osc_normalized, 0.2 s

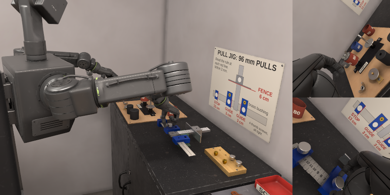R 557 -94 81, 0 1 -100, 98 -20 0, 18, tips 12 18 105, 13 61 106, 5 36 62, -8 34 55, -18 33 49. L 513 380 160, 32 12 -94, -90 36 -26, 53, tips 12 -6 104, 20 -72 105, 5 -72 106, -8 -34 56, -18 -33 50. Base. Camera -132 -866 561, 55 77 -33, 81 -58 2

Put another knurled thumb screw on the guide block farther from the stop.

[-0.001, -0.004, 0.083, 0.000, 0.000, 0.000, 0.48, 0.009, -0.011, 0.002, 0.002, 0.015, -0.002, 0.000, 0.000, 0.000, 0.000, 0.000, 0.000, 0.000, 0.000, 0.000, 0.000, 0.000, 0.000, 0.000, 0.000, 0.000, -0.33, 0.000, 0.000, 0.000, 0.000, 0.000, 0.000, 0.000, 0.000, 0.000, 0.000, 0.000, 0.000, 0.000, 0.000, 0.000, 0.000, 0.000, 0.000]
